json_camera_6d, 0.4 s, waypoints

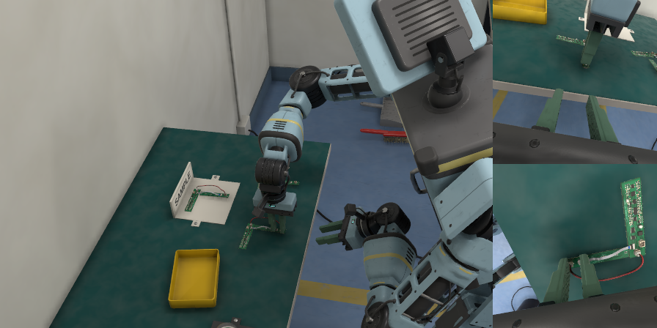R 90 179 1708, 12 77 63, -94 -11 31, 16. L 210 194 1647, -78 24 57, 31 -65 70, 34. Base. Camera 1289, -8 -75 -66
{"right": {"position": [0.090, 0.179, 1.708], "rotation": [-0.310, 0.634, -0.708, -0.943, -0.109, 0.315], "gripper": 0.016}, "left": {"position": [0.210, 0.194, 1.647], "rotation": [-0.541, -0.722, -0.432, 0.306, -0.648, 0.698], "gripper": 0.034}, "base": [0.000, 0.000, 0.000]}

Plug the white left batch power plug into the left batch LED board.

{"right": {"position": [0.091, 0.181, 1.710], "rotation": [-0.310, 0.636, -0.707, -0.943, -0.109, 0.315], "gripper": 0.016}, "left": {"position": [0.209, 0.194, 1.647], "rotation": [-0.541, -0.721, -0.432, 0.306, -0.648, 0.698], "gripper": 0.034}, "base": [0.000, 0.000, 0.000]}
